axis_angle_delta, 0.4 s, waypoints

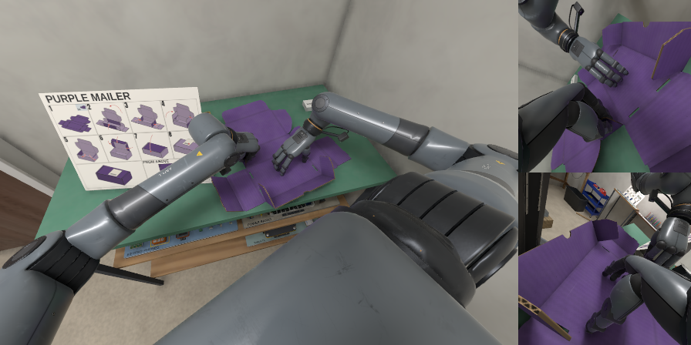R 377 -375 17, 0 1 -100, 11 99 1, 87, tips 17 -5 124, 28 98 125, 6 100 123, -17 99 121. L 472 -237 57, 28 -2 -96, 12 99 2, 0, tips 16 -37 123, 24 -51 125, 6 -51 124, -13 -51 122. Base. Head -35 55. Camera 107 -39 558, 47 -33 -82, -57 -82 0

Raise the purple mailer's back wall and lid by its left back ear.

right position: -0.2 -0.3 -1.2; rotation: -0.55 0.83 -0.06 1.2; gripper: 8.6; thumb: 0.0 0.0 0.0; index: 0.0 0.0 0.0; middle: 0.0 -0.1 0.1; ring: 0.0 -0.1 0.0
left position: -2.1 0.1 -0.8; rotation: -0.10 -0.99 0.00 8.0; thumb: 0.4 -2.5 -1.1; index: -0.1 1.4 -0.6; middle: 0.0 0.6 -0.3; ring: 0.0 0.6 -0.2
base: 0.0 0.0 0.0
